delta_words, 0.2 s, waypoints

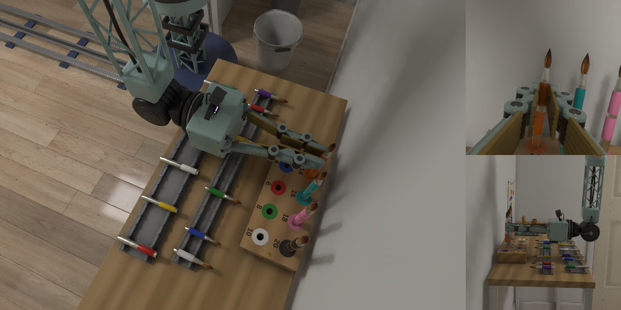R 150 489 209, 92 -1 -39, -39 0 -92, 12. Camera 1427, -1 92 39, 100 1 0

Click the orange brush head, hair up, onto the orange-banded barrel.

R down 7 tipaway 0 close 12
